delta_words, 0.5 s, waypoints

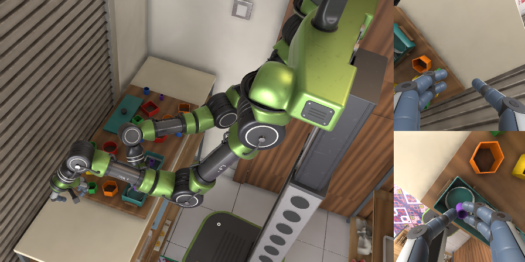R -94 1230 785, -2 100 2, -45 -3 89, 8, tips 0 -12 145, 12 13 146, -12 13 146. L -301 1162 690, 2 98 18, -85 11 -51, 42, tips 0 30 145, 12 -29 147, -12 -29 147. Base. Camera 2162, 8 75 66, 99 -11 0

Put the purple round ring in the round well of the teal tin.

R left 1 down 14 near 1 tipaway 2 tipleft 1 close 8t500507497i500494497m500494498 L right 0 tipaway 0 open 1t500501501i500500500m500500500 B500500500
